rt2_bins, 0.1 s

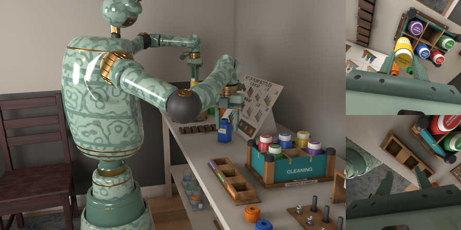R 428 -299 989, 0 0 -100, 79 -61 0, 52. L 508 427 1052, 0 0 -100, -15 99 0, 41. Base. Camera 56 -1263 1325, 18 95 -27, 98 -19 -4

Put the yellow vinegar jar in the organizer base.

0 128 128 128 128 128 128 134 128 132 124 129 128 134 174 128 128 128
